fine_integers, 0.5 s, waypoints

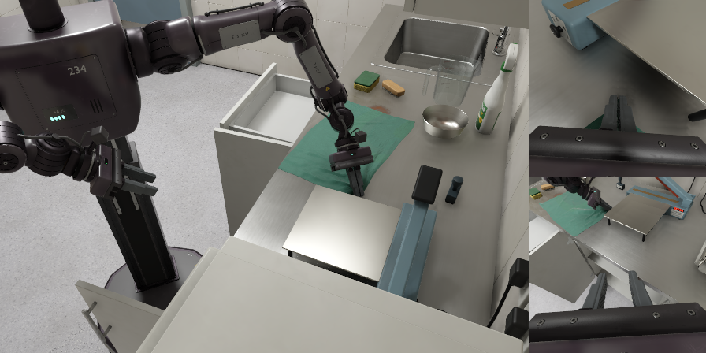R 313 115 1148, 6 78 -62, 100 -8 0, 32. L 325 644 927, 73 -6 -68, -8 -100 0, 2. Camera 1027 155 1788, -69 22 -69, 34 94 -4
31344,11489,114801,-17584,-16196,-8539,3188,32483,64420,92739,28396,-1127,12495,194

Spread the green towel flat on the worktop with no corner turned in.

31434,11498,114805,-17583,-16194,-8537,3188,37035,66026,92837,28464,-872,12502,130
